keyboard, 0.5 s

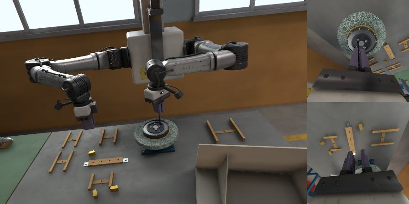R -301 446 641, 0 100 0, -14 0 99, 19. L -16 433 696, 0 100 0, -73 0 -69, 5. Base. Camera 627, -4 49 87, 100 9 0

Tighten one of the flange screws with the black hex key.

L> a1 r1 q9 x5
